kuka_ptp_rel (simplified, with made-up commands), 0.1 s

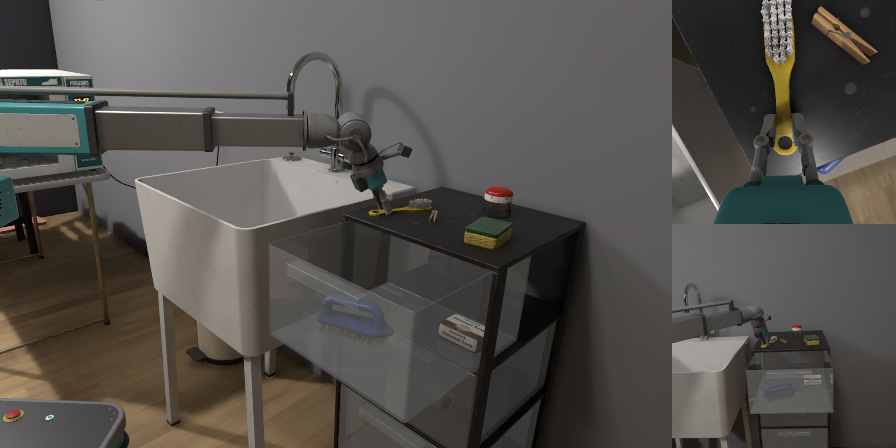R joints 82 191 163 8 -65 -17, 200 -906 895, 18 -41 -89, -92 -40 0, 16. Torso joints 569. Camera -892 -804 1231, 94 1 -33, 2 -100 3

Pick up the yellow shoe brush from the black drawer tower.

PTP_REL {A1 -0.05, A2 -2.7, A3 -2.6, A4 -0.12, A5 1.84, A6 0.34}
GRIP(0.0)
